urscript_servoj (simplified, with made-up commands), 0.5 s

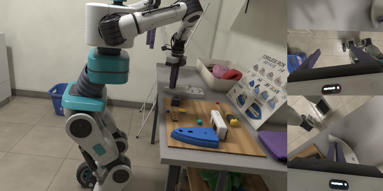R joints 111 -4 -122 91 -65 59 132, 397 52 44, 0 0 -100, 77 64 0, 8. L joints 112 85 -86 128 -71 109 -133, 300 355 211, 0 0 -100, 0 -100 0, 128. Torso joints 302. Base. Camera 24 -1151 451, 16 92 -36, 99 -14 10
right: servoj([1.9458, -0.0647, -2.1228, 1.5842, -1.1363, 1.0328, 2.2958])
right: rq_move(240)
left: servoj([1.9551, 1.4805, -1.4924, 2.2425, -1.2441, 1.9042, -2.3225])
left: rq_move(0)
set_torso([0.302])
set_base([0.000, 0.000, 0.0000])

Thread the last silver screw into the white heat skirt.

right: servoj([2.0076, -0.1015, -2.1888, 1.5872, -1.0445, 0.9676, 2.7723])
right: rq_move(255)
set_base([0.000, 0.000, 0.0001])
